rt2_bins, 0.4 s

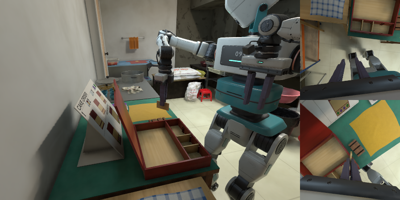R 438 -193 937, 4 -3 -100, -87 -50 -2, 5. L 270 160 1029, 0 0 -100, 0 -100 0, 40. Base. Camera 844 429 1260, -43 -82 -38, -88 48 -2

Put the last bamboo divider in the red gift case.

0 109 181 110 122 127 230 255 128 128 128 128 128 128 176 128 128 128
